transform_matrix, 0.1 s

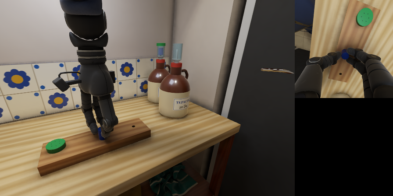R 383 274 64, 0 1 -100, 41 91 1, 13, tips 0 -18 176, 15 18 178, -15 18 178. Base. Head 23 21. Camera 139 35 277, 86 36 -36, 39 -92 0
matrix: -0.913 0.408 0.001 0.383 0.408 0.913 0.006 0.274 0.001 0.006 -1.000 0.064; gripper: 0.013; thumb: 0.000 -0.018 0.176; index: 0.015 0.018 0.178; middle: -0.015 0.018 0.178
base: 0.000 0.000 0.000
head: 0.399 0.370

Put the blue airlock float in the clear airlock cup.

matrix: -0.915 0.404 0.001 0.389 0.404 0.915 0.006 0.275 0.002 0.006 -1.000 0.083; gripper: 0.000; thumb: 0.000 -0.015 0.175; index: 0.015 0.016 0.177; middle: -0.015 0.016 0.177
head: 0.398 0.372
